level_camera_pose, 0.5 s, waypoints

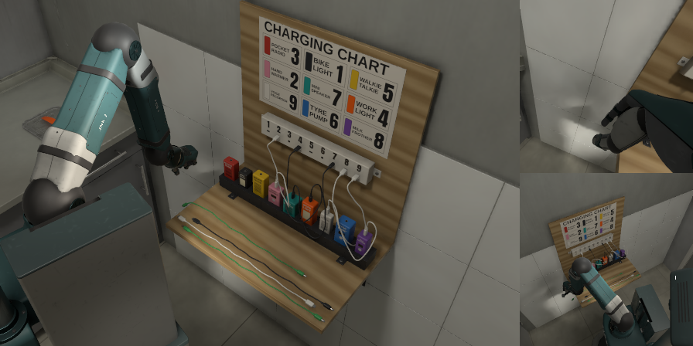R -242 1060 1186, -23 94 26, 72 -1 69, 10, tips 15 29 125, 15 65 126, 6 44 74. Base. Camera 1989, 0 67 74, 100 0 0
R439765546477594526572499569010t500500500i500500500m500500500 B500500500

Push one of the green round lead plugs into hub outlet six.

R441775535483597518568499573010i500501500
